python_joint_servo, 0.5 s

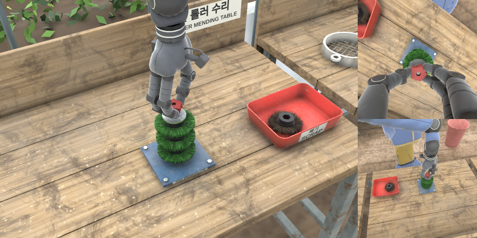R joints 124 25 -115 100 -76 28 60, 766 -92 185, 0 0 -100, -21 98 0, 21, tips 0 -23 176, 15 21 178, -15 21 178. Torso joints 540. Base. Camera 245 347 746, 56 -49 -67, -68 -73 -4
arm.servo_j([2.173, 0.437, -2.001, 1.751, -1.321, 0.495, 1.050])
arm.gripper.move(0.021)
arm.move_thumb(0.000, -0.023, 0.176)
arm.move_index(0.015, 0.021, 0.178)
arm.move_middle(-0.015, 0.021, 0.178)
torso.move(0.540)
base.move(0.000, 0.000, 0.000)

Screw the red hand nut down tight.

arm.servo_j([2.126, 0.454, -1.927, 1.745, -1.387, 0.459, 1.967])
arm.gripper.move(0.007)
arm.move_thumb(0.000, -0.008, 0.171)
arm.move_index(0.015, 0.012, 0.175)
arm.move_middle(-0.015, 0.009, 0.174)
